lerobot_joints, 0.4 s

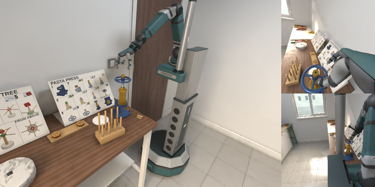R joints -78 14 116 4 43, 150 564 1219, -34 35 -87, 71 70 0, 40, tips 15 9 124, 15 84 126, 6 43 74. Torso joints 792. Base. Camera -587 1224 1528, 58 -68 -45, -73 -68 8
{"j1.pos": -77.5, "j2.pos": 14.0, "j3.pos": 116.4, "j4.pos": 3.6, "j5.pos": 42.6, "grip.pos": 42, "thumb_x.pos": 15.3, "thumb_y.pos": 8.9, "thumb_z.pos": 124.3, "index_x.pos": 15.2, "index_y.pos": 84.4, "index_z.pos": 125.6, "middle_x.pos": 6.4, "middle_y.pos": 43.4, "middle_z.pos": 74.5, "t1.pos": 791.6, "forward.pos": 0.0, "left.pos": 0.0, "turn_left.pos": 0.0}

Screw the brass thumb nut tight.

{"j1.pos": -72.3, "j2.pos": 6.3, "j3.pos": 119.0, "j4.pos": 9.0, "j5.pos": 42.3, "grip.pos": 42, "thumb_x.pos": 15.3, "thumb_y.pos": 9.1, "thumb_z.pos": 124.3, "index_x.pos": 15.3, "index_y.pos": 85.0, "index_z.pos": 125.5, "middle_x.pos": 5.7, "middle_y.pos": 43.8, "middle_z.pos": 74.2, "t1.pos": 791.5, "forward.pos": 0.0, "left.pos": 0.0, "turn_left.pos": 0.0}
